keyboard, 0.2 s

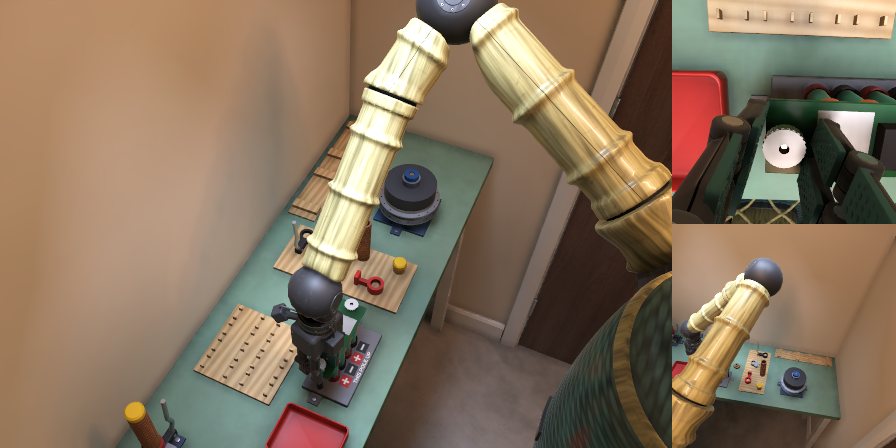R -36 1084 589, 0 100 0, 65 0 76, 33. Base. Camera 1195, 0 76 65, 100 0 0

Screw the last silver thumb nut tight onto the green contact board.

> s1 q19
